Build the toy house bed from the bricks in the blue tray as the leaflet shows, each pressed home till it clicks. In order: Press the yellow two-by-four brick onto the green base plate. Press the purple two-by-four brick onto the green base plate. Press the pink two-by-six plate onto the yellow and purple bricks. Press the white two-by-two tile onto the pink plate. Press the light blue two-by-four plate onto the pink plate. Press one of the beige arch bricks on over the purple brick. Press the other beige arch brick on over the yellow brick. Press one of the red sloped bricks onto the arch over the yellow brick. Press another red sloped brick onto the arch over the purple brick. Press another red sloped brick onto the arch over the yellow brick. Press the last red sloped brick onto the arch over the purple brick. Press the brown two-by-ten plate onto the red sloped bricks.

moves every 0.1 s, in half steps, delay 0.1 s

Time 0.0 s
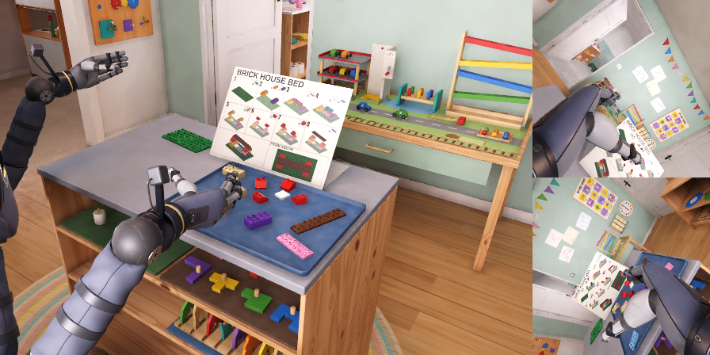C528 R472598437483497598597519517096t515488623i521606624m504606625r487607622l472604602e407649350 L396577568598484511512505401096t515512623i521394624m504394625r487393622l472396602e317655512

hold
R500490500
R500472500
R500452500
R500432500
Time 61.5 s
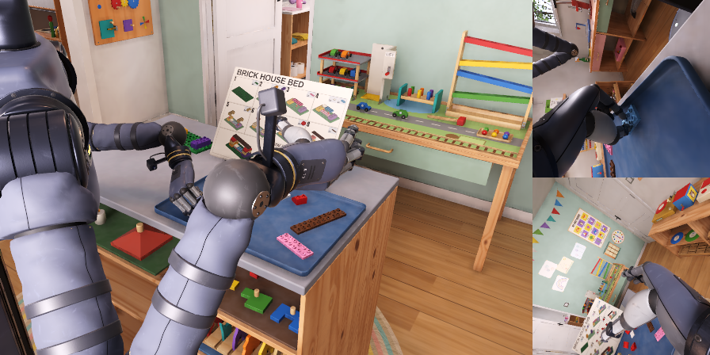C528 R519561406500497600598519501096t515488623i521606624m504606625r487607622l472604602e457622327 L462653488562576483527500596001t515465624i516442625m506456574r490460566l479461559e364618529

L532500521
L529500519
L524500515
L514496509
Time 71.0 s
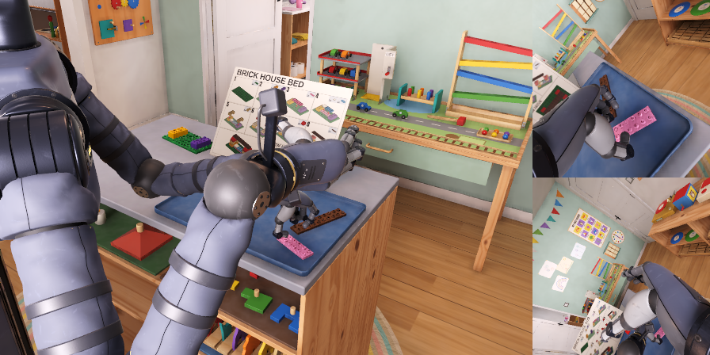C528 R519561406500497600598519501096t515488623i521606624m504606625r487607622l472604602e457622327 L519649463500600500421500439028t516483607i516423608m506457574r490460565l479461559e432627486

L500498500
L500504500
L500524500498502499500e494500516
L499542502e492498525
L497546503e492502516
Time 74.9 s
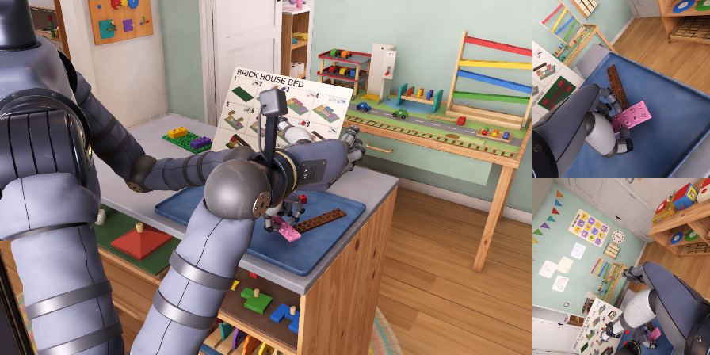C528 R519561406500497600598519501096t515488623i521606624m504606625r487607622l472604602e457622327 L510651474501600498421499439016t517476608i519434608m506455563r490457556l478458550e425629496

L425486605497494500500e420504577
L425486605497494500500e416496573
L427486606497496500500e412488570
L429488607497496500500e409482568
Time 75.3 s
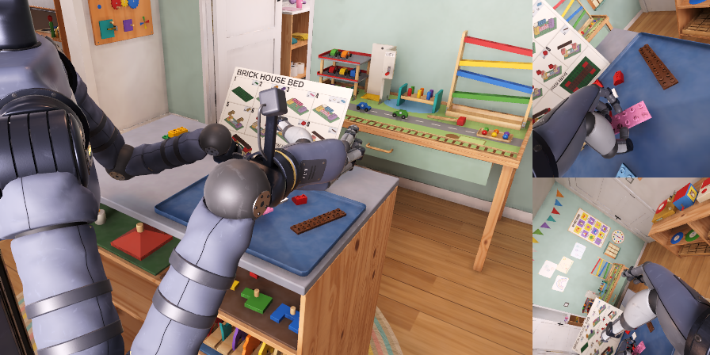C528 R519561406500497600598519501096t515488623i521606624m504606625r487607622l472604602e457622327 L494648497502600496423499436016t517476608i519434608m506455563r490457556l478458550e408629513

L429490610498494499500e406474565
L430490608498494499500
L430488608497496500500
L432490610497496500500
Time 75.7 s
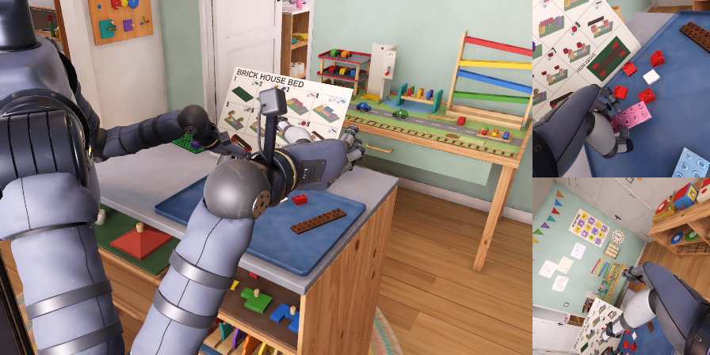C528 R519561406499497600598519501096t515488623i521606624m504606625r487607622l472604602e458623327 L478645521503600494426498433016t517476608i519434608m506455563r490457556l478458550e387624527

L433492611497494500500
L436492614496494499500i501514493
L438494615497496497500
L439496613498496499500
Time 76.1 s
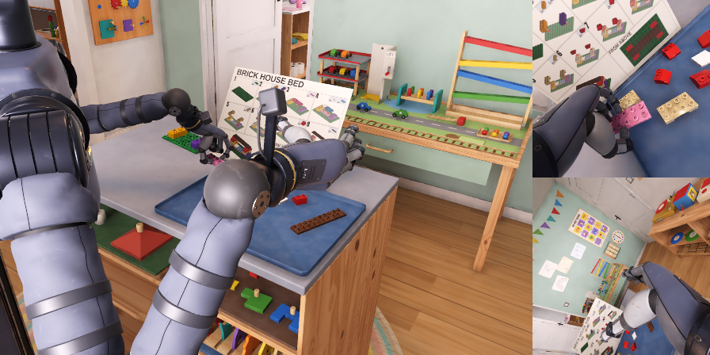C528 R519561406500497600598519501096t515488623i521606624m504606625r487607622l472604602e458622327 L464643546504600491428497430016t517475608i519434609m506455563r490457556l478458550e367612536

L441496615498494499500
L445498618498494499500
L450500619498494499500
L451502621498494499500
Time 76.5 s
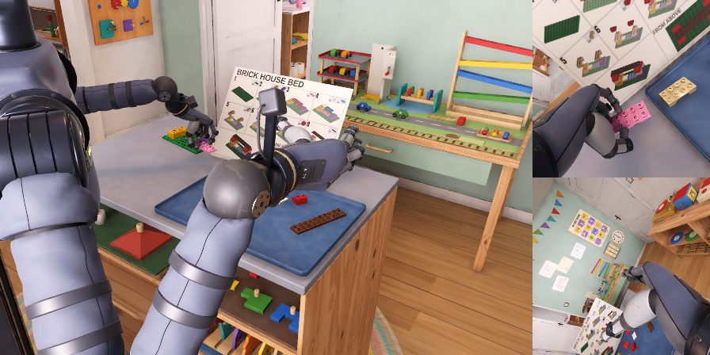C528 R519561406500497600598519501096t515488623i521606624m504606625r487607622l472604602e458623327 L451643571505599490431496428016t517475608i519434609m506455563r490457556l478458550e354600540

L451504621498494499500
L451504621498496499500
L452504616498496499500
L456516609498494499500
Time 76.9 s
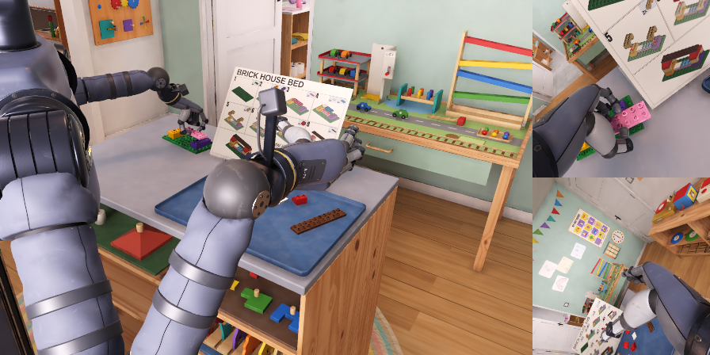C528 R519561406500497600598519501096t515488623i521606624m504606625r487607622l472604602e458623327 L441643598507599488433495426016t517475608i519434609m506455563r490457556l478458550e353594542

L463530591
L478540554
L492540522
L499524504502498501500
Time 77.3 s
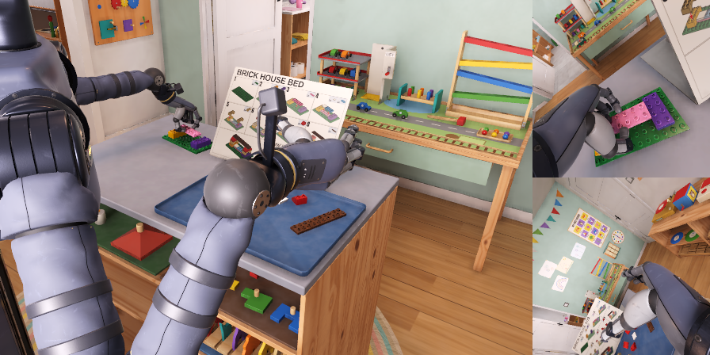C528 R519561406500497600598519501096t515488623i521606624m504606625r487607622l472604602e458622327 L434650614508599487435495424016t517475608i519434609m506455563r490457556l478458550e359595545

hold
Lt502485492i501514493
L500500497500500500500
hold
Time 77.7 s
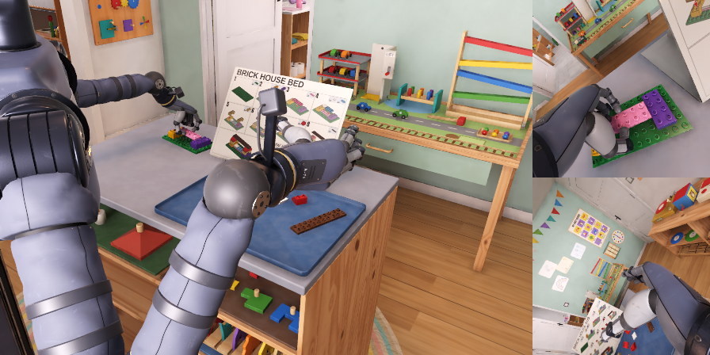C528 R519561406500497600598519501096t515488623i521606624m504606625r487607622l472604602e458622327 L434652614507599488435495424016t518475608i518434609m506455563r490457556l478458550e360596545

L500500500498502499500
L499500502495506491500
L497504500493506486500
L497508500495504491500
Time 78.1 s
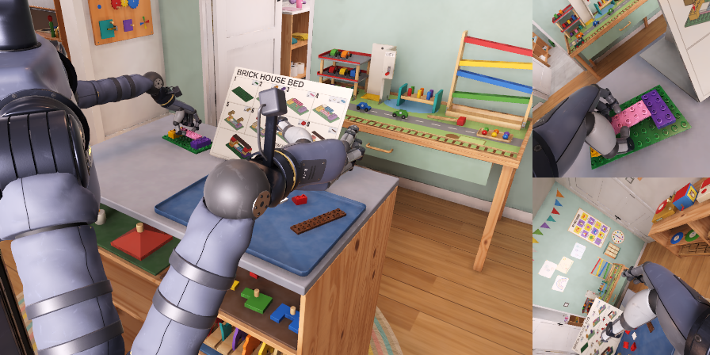C528 R519561406500497600598519501096t515488623i521606624m504606625r487607622l472604602e458622327 L434652614511598485433496426016t519475607i518434609m506455563r490457556l478458550e360597544

L500512500
L501512498
L500518497
L498524499t499486493i502514494
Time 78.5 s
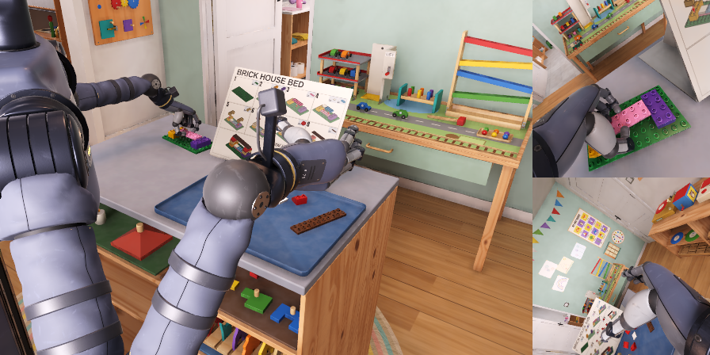C528 R519561406500497600598519501096t515488623i521606624m504606625r487607622l472604602e458622327 L434653614514598484432498426016t519475607i518433608m506455563r490457556l478458550e361598544

L498528499
L498530499
L500532500
Lt499486495i503515493
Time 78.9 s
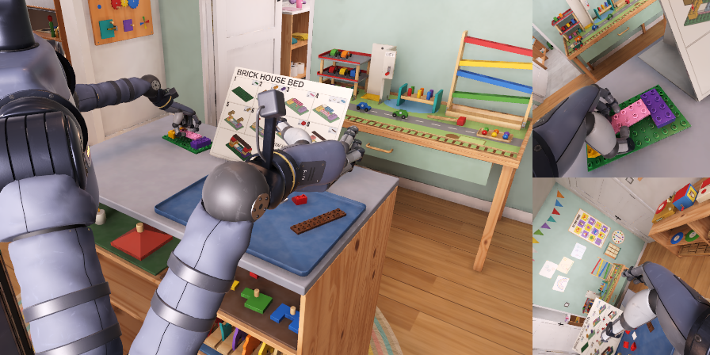C528 R519561405500497600598519501096t515488623i521606624m504606625r487607622l472604602e457622327 L434654614515598484432498427016t519475606i517434608m506455563r490457556l478458550e362599543

hold
L498500499
Lt501485494i502513495
hold
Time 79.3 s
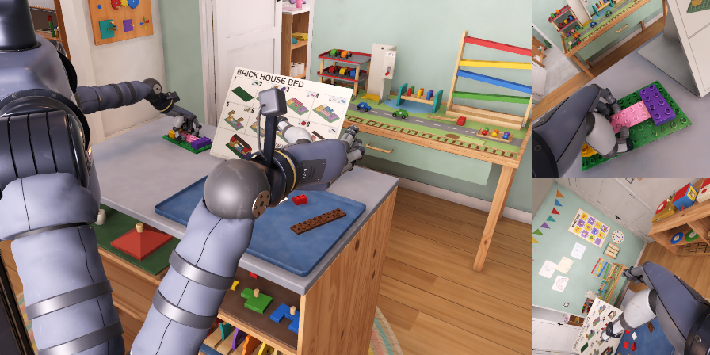C528 R519561406500497600598519501096t515488623i521606624m504606625r487607622l472604602e458623327 L434657614514598483432497426015t518475608i518435606m506455563r490457556l478458550e362600543

hold
L500500500
L502500501497500503500
L503496503484498516500t502484492i502512496
L503494503470498527500
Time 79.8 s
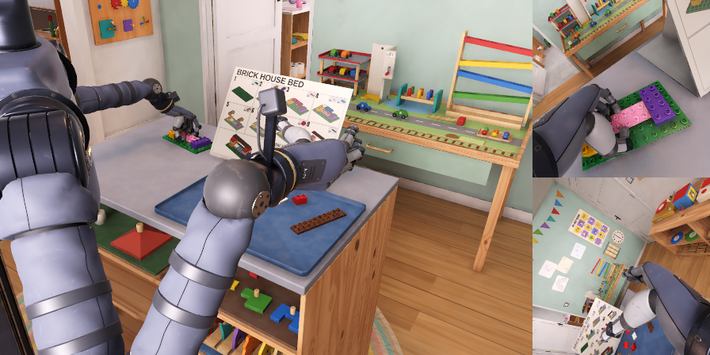C528 R519561406500497600598519501096t515488623i521606624m504606625r487607622l472604602e458622327 L434657614513598482432496427015t518475608i518436607m506455563r490457556l478458550e363600543

L502492504471498525500
L500496503
L500504500
L498508499
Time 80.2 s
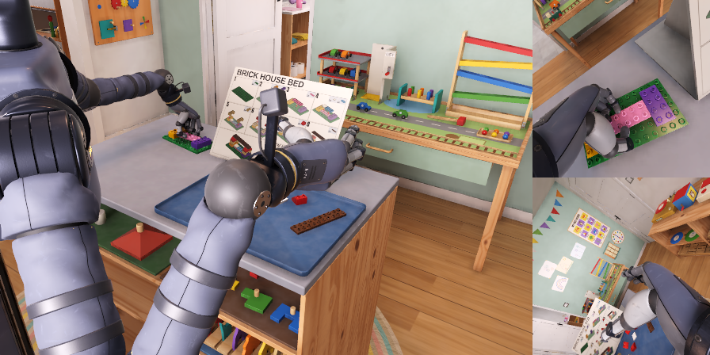C528 R519561406500497600598519501096t515488623i521606624m504606625r487607622l472604602e458622327 L434656614499594466436473428015t518475608i519436607m506455563r490457556l478458550e374596549

L498512499499500502500
L500514500
L498516499
Lt501484491i500511497
